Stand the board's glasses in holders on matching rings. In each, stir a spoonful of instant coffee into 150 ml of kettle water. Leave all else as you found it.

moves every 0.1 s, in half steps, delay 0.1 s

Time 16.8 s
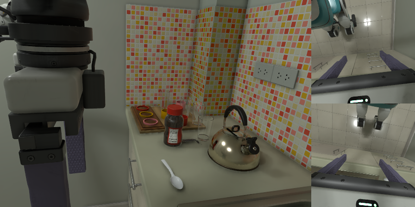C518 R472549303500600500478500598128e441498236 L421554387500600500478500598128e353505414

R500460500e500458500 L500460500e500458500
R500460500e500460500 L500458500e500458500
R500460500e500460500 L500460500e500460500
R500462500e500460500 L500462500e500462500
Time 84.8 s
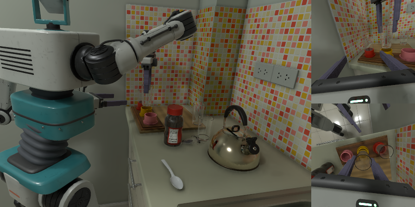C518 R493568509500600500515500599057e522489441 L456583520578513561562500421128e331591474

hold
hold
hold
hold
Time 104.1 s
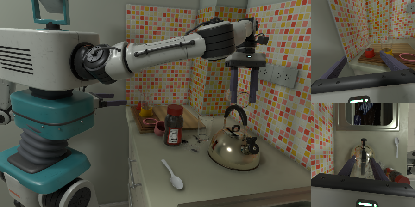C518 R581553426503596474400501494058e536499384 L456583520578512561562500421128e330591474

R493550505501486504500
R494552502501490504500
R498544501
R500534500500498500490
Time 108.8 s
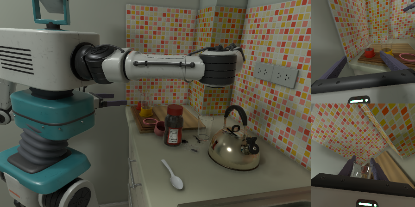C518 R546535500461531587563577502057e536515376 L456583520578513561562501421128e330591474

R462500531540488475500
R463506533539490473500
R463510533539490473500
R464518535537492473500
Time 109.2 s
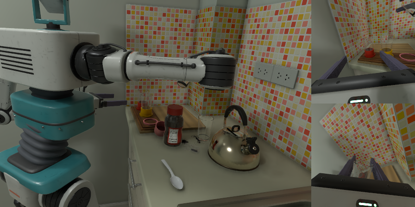C518 R537536508456512589576559529057e537518378 L456583520578513561562501421128e330591474

R465526539535494474500
R467530542533496475500e511516547
R470536545528496477500
R473540547524498478500
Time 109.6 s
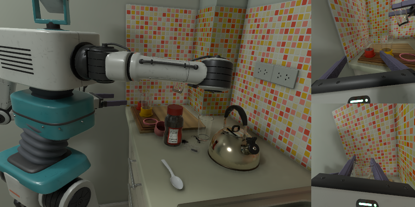C518 R530542517453497588583534545057e539521387 L456583520578513561562501421128e330591474

R476544550522498479500
R476546551518498480500
R480548556515500482500
R483548558512500485500
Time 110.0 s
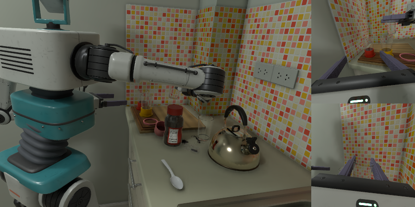C518 R524552528451490586585513550057e540529401 L456583520578513562562501421128e330591474

R484550561510498486500
R485550563508500486500
R487548556504500488500e481524569
R490540548503500490500
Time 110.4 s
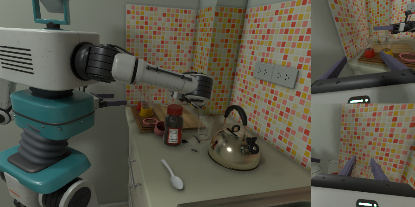C518 R520563542448489585585500552057e537538417 L456583520578513562562500422128e330591474

R494526534502500493500
R495518521500500496500
R499508509
hold
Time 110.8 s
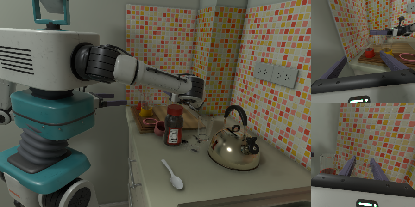C518 R519569548447490584585495552057e533542427 L456583520578513561562500421128e331591474

hold
hold
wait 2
Re502486510
Re502476512
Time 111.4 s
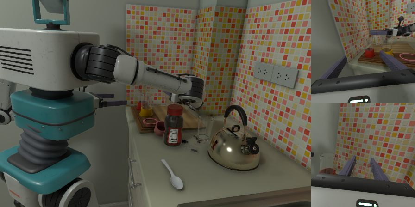C518 R519569548448490585585495552057e533542428 L456583520578513561562501421128e330591474

Re501474515
Re500474517
Re499472520
Re498472522
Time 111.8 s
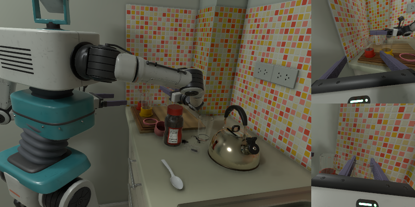C518 R519569548448490585585495552057e533536431 L456583520578513561562501421128e330591474

Re497476520
Re495476521
Re492472524
Re490474525
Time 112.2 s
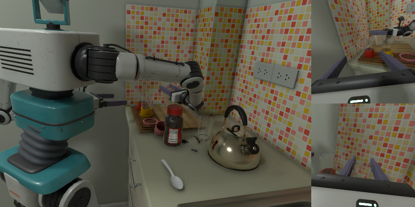C518 R519569548448490585585495552057e532531436 L456583520578513561562500421128e330591474

Re491480521
hold
hold
hold
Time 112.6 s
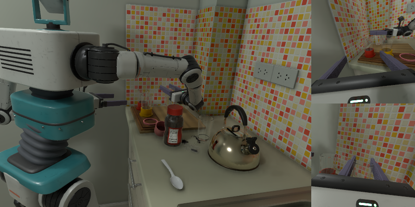C518 R519569548448490585585495552057e530527440 L456583520578513561562500421128e330591474

R498504501
R496510500
R493516498500502500500
R492520496500504500500
R492524496e503522490
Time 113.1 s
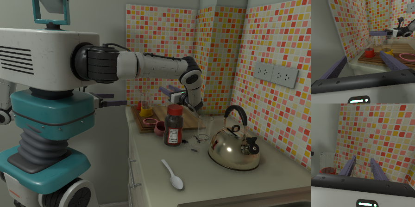C518 R518571548448490585585495552057e530528440 L456583520578513561562500421128e330591474

R492524496500502500500
R497522497
R497514499500502500500
R498508501e502514493
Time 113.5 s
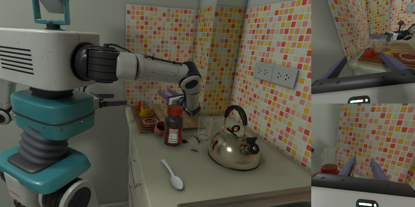C518 R517576548450490586586495550057e530532438 L456583520578513561562501421128e330591474

R500504500500500500531e503514490
hold
hold
hold
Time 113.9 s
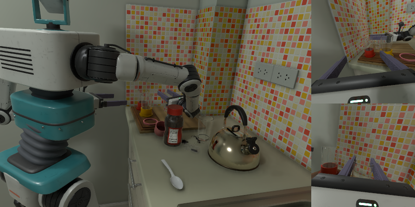C518 R517577547450489586587495550065e530534437 L456583520578513561562501421128e330591474

hold
hold
hold
hold
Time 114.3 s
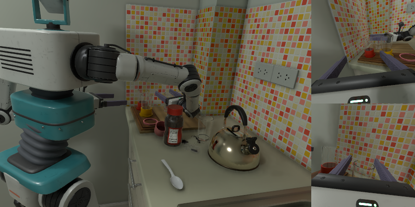C518 R517577547450490586587495550088e530534437 L456583520578513561562500421128e330591474

hold
hold
hold
R500492500
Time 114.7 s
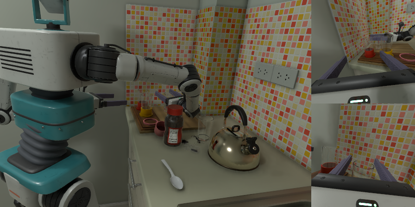C518 R517577547450490586587495550088e530534437 L456583520578513561562501421128e330591474

R500484500
R501470497498500501500e514484480
R502458493496500500500e522476466
R506450481489498498500e527458447
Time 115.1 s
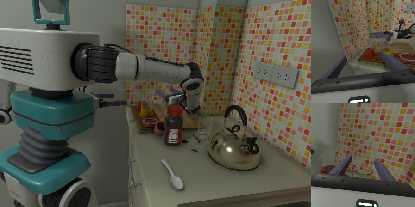C518 R517573547450491586587496550088e532532435 L456583520578513561562500421128e330591474

R508452463477494496500e529442436
R510462441464492490500e526426420
R510476424456492484500e519416414
R510496411452494480500e509418420
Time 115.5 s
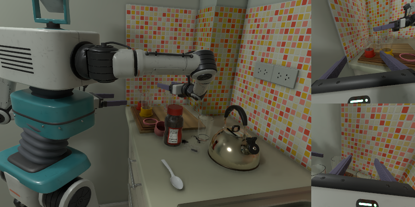C518 R519563537447512584585502553088e538519420 L456583520578512561562500421128e330591474

R507512405450494474500e498422426
R501522406451496471500e491430435
R497532407452498469492e487440447
R495540412456498467500e488460457
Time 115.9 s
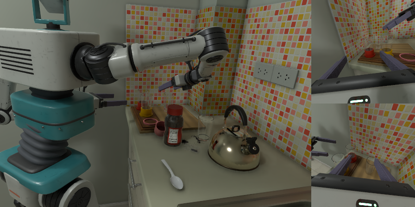C518 R520566517452550572584504554088e539503403 L456583520578512561562500421128e330591474

R493542419458498467500e492478460
R492544420457500465500e493484475
R491546418456500463500e493480486
R491548414453502460500e491474505
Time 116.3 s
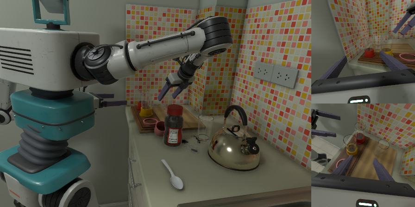C518 R518574499469580551584499554080e536497394 L456583520578512561562501421128e330591474

R491544414452502458500e491468522
R491538414455502459500e493472533
R491534414457502458500e495480544
R491528418461502459500e497488550
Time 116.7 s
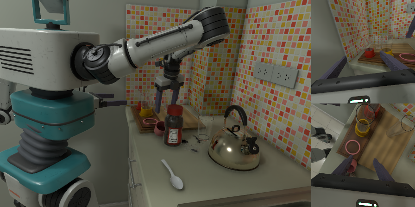C518 R515583479498598520584490554080e535491396 L456583520578512561562501421128e330591474

R490520427467500463500e498496552
R492512443475500473500e500502545
R497506463483500483500e499502532
R499504479490500491500e499502520
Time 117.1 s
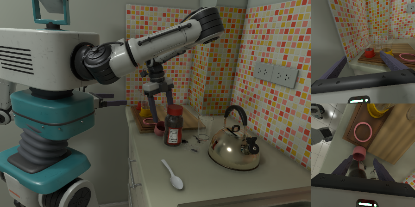C518 R514587465523597499580482557080e534490407 L456583520578512561562500421128e330591474

R498502490
hold
hold
hold
R498508501
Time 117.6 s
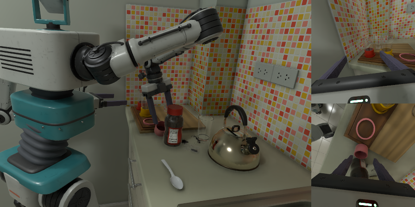C518 R514587463526597496580481557080e534490409 L456583520578513561562500421128e330591474

R498518501499500498500e506518511
R498532501e510532515
R500542500e510538515
R500544500e511546513
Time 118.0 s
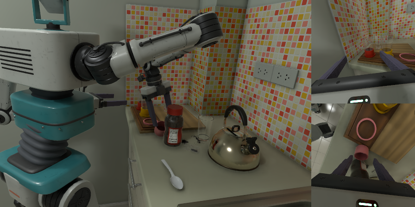C518 R513591463527596496579481558080e535494411 L456583520578513561562500421128e330591474

R498540501499502498500e511542513
R498528501e509534507
R500516500e507522497
R500508500
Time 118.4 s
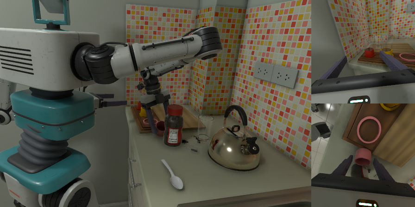C518 R513600463527596495580480557080e538503414 L456583520578513561562501421128e330591474

hold
hold
R500500500500498500474
hold
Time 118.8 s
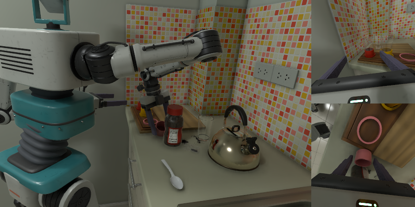C518 R513601463527596495580480557080e538504414 L456583520578513561562501421128e330591474

hold
hold
hold
hold
R500500500501500502493
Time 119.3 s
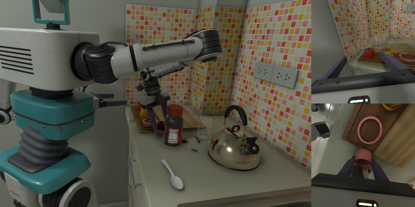C518 R513601463527596495579480558059e538504414 L456583520578513561562500421128e330591474

hold
R500500500500500500504
hold
hold
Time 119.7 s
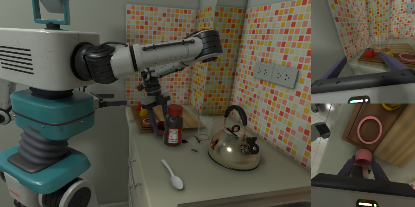C518 R513601463527596496579480557059e538504413 L456583520578513561562500421128e330591474

hold
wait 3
R501492502
R499486503e500504496
R498476505499496498500e502510495
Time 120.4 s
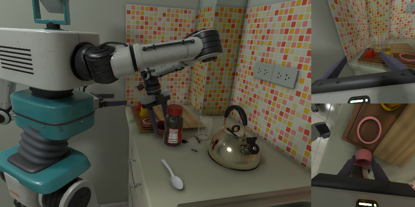C518 R513600464527596496579480557059e538504413 L456583520578513561562500421128e330591474

R496468508499492496500
R493464515498484494500
R491464521495472493500
R488470524492464490500
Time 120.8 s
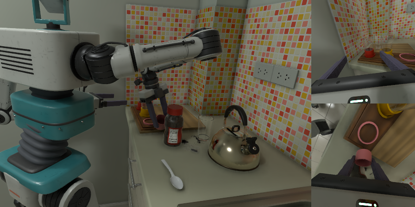C518 R512594466530595497575479563059e538503414 L456583520578512561562501421128e330591474

R486478526493460488500
R485482529491458486500
R484486527489458487500
R484492527488458485500
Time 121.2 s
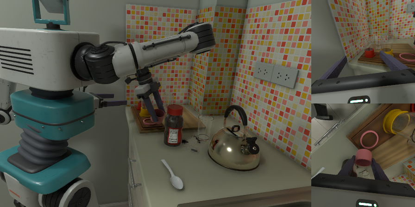C518 R509588472540592502546478586059e535499423 L456583520578513562562501421128e330591474

R484496527488458485500e476482550
R486500526488458485500e471484549
R486502526486460484500
R484508527485460482500
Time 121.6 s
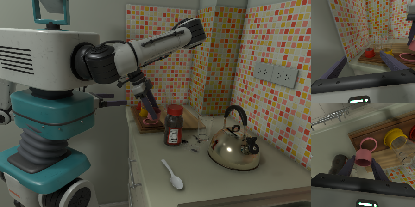C518 R506587477548588507518483597059e529495434 L456583520578513562562500422128e330591474

R484512525485462482500
R487512522486466486500
R490512519487472488500
R492510514490480491500
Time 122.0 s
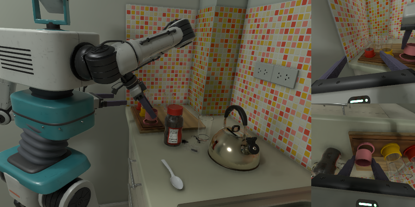C518 R502589483557581512485496599059e522495445 L456583520578513562562500422128e331591474

R495506508494488496500
R498502505
R501500502499498498500
R500500500
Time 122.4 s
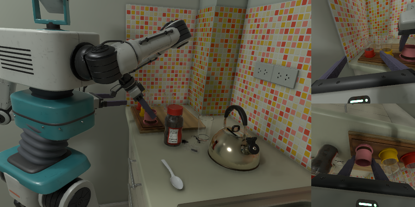C518 R501591485558580514477500597059e519496449 L456583520578513561562501421128e330591474

hold
hold
R500502500
R500506500
R500512500
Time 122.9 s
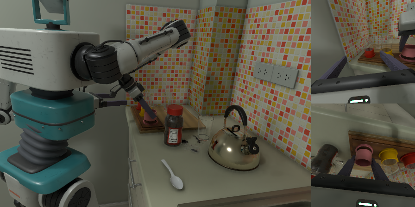C518 R501591485559580514477500597059e519496450 L456583520578513561562501421128e330591474

R500514500
R500516500
R501514502
R501510502
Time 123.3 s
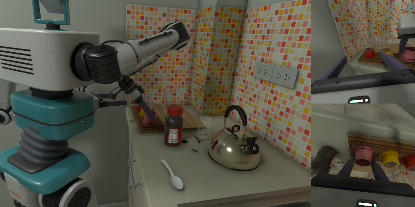C518 R501594485559580514477500597059e519498451 L456583520578513561562501421128e330591474

R500508500500500500517
hold
hold
hold
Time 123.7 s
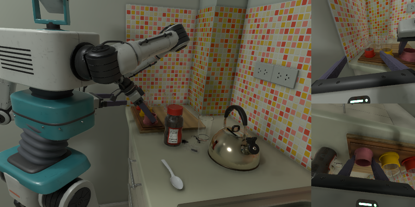C518 R501596485559579514477500597059e519499452 L456583520578513561562501421128e330591474

hold
hold
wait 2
R500490500
R502476499501500502508
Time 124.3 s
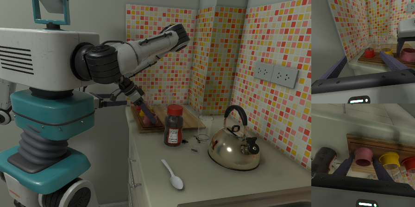C518 R501596485559580514477500597076e519499452 L456583520578513561562501421128e330591474

R509462501501502504500
R518450504500504506500
R530442512500506513500
R539442524500508517500
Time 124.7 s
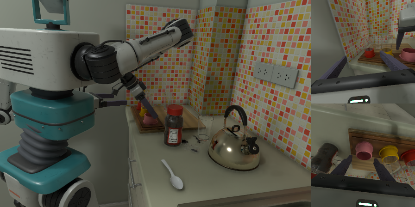C518 R503589485557581514478499597084e522494445 L456583520578512561562500421128e330591474

R543452542501512519500
R543462559501516521500e511492472
R540472573499516520500
R536480580500516517500
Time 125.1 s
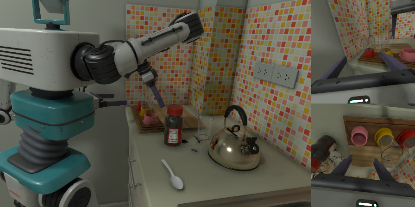C518 R512577494545589509487496599084e527491434 L456583520578513561562501421128e330591474

R533486584502518516500
R530486587502518516500
R528490588502516516500
R526494586500516517500
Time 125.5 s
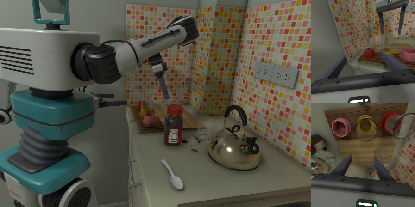C518 R520573513533594503502496600084e524494442 L456583520578513562562501422128e330591474

R520500578499516515500
R514506565499512513500
R508508544497508510500
R503506526498506505500
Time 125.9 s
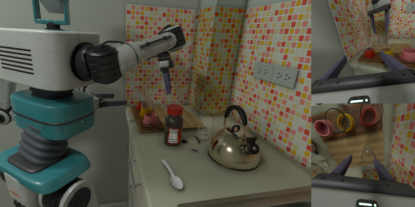C518 R524572530520598498513499599084e515501456 L456583520578513562562501422128e331591474

R500502513
hold
hold
hold
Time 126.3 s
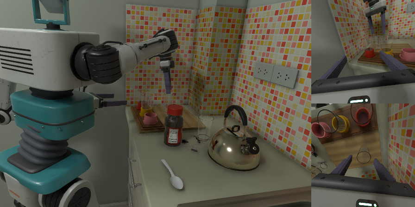C518 R524573534517598497516501599084e510504461 L456583520578513561562500421128e330591474

R503508501
R503514501
R503526501
R503534501
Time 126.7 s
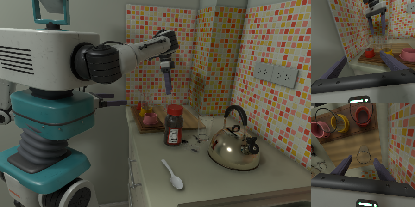C518 R525574534518598497516500599084e511504461 L456583520578513561562500421128e330591474

R503536501
R501534502
R500526500
R500516500
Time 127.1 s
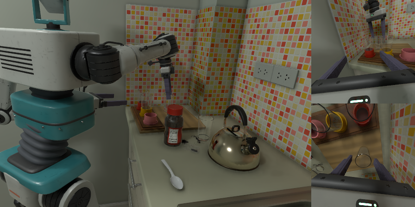C518 R525582534518598497516500599084e511508461 L456583520578513561562501421128e330591474

hold
hold
R500500500500500500470
hold
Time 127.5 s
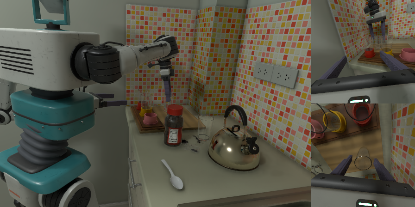C518 R525584534518598497516500599084e511509461 L456583520578513561562501421128e330591474

hold
hold
hold
hold
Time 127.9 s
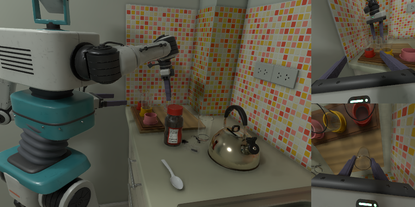C518 R525584534518598497516500599057e511509461 L456583520578513561562500421128e330591474

hold
R500500500500500500496
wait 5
R499492498
R497482493
R492472479
R484466463
R479462444e540456447
